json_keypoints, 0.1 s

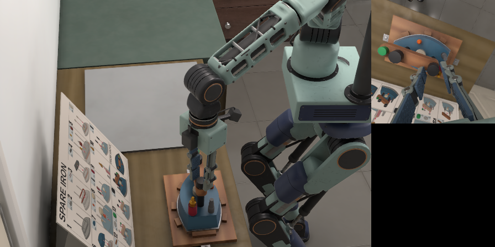R 368 437 943, 0 0 -100, -67 75 0, 33. Base. Camera 419 1418 1988, -1 -75 -66, -100 1 1
{"arm": {"points": [368.3, 436.7, 1063.2, 385.8, 417.4, 943.1, 350.5, 457.0, 943.3]}, "base": [0.0, 0.0, 0.000]}

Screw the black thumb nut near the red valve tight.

{"arm": {"points": [368.3, 436.8, 1068.2, 388.1, 414.9, 948.1, 348.2, 459.5, 948.3]}, "base": [-0.1, 0.0, 0.000]}
